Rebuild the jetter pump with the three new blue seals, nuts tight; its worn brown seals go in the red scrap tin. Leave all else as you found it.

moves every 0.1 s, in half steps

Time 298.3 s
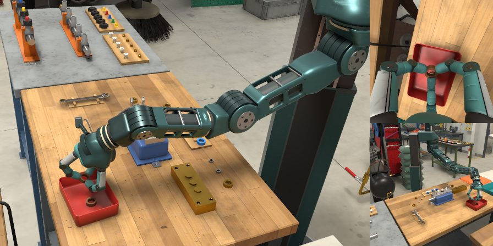C534 R452690459468594513594529520021t500481635i516509636m483510636e545647485

R501508498i471486470m530486468
R501516498500498500500t500520485i471486470m530486468
R501528498i471486470m530486468
R500534500i471486470m530486468
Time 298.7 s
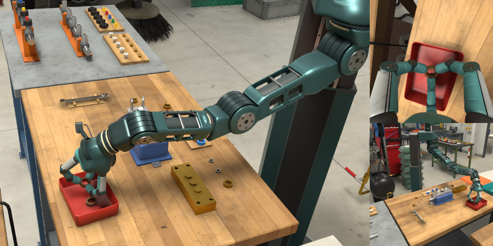C534 R452694459469594513594528521021t500481635i516509636m483510636e545647485

R502530501i471486470m530486468
R500520500i471486470m530486468
R500510500i471486470m530486468
Ri471486470m530486468
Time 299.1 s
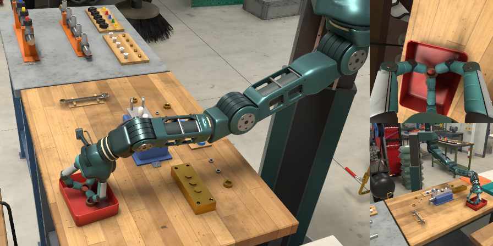C534 R452698459468594513593529521021t500481635i516509636m483510636e545648485

Ri471486470m530486468
Ri471486470m530486468
Rt500516489i476489478m525488477
Rt500506497i490495494m510495494
Rt500499500i500500501m500500501
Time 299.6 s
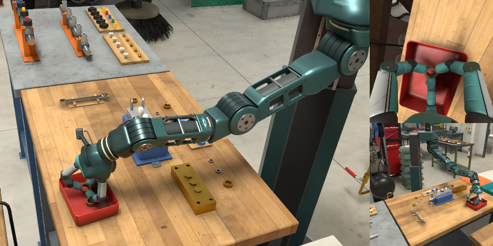C534 R452698459468594513593529521021t500481635i515509636m483510637e545648485

Rt500498500i501501500m499501500
Rt500498500i502501500m498501500
Rt500498499i502501499m498501499
Rt500496499i503502499m497502499
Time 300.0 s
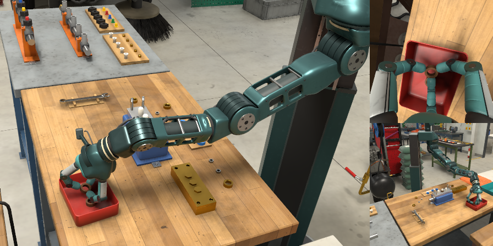C534 R452698459468594513593529521026t500478635i518510636m481511637e545648485

Rt500497500
Ri503502500
Rt500500501
Rt500500501
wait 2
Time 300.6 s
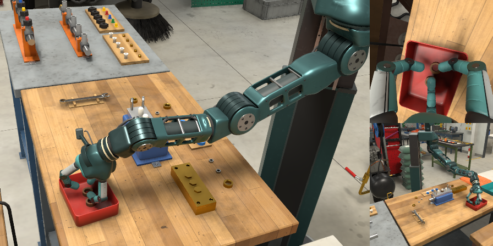C534 R452698459468594513593529521032t500476636i521512636m479512636e545648485

R500482500t500499500i501500500m499500500
R500462500
R503454503500502500500
R507454511498506499500
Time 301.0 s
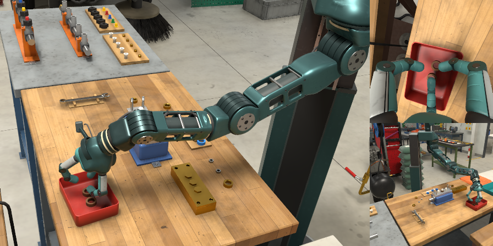C534 R452692459468594513594529521034t500475636i522513636m478513636e545648485

R517456532497512495500
R528460554496520492500
R538466570496528489500
R542468578495532488500
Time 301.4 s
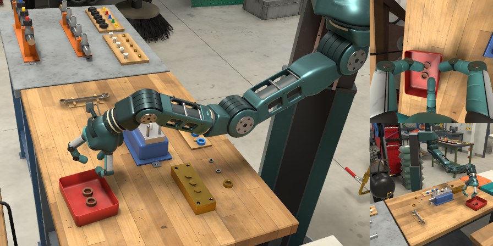C534 R458683469475596514597524506034t500475636i522513636m478513636e546653489

R543470582492532488500
R545472584492532488500
R547474585492532488500
R547476585492534488500
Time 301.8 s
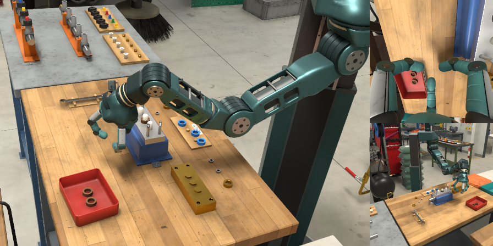C534 R468677487486598512597516482034t500475636i522513636m478513636e546658496

R545476587492534488500
R545478587490532490500
R545482587489532491500
R545486584489532491500
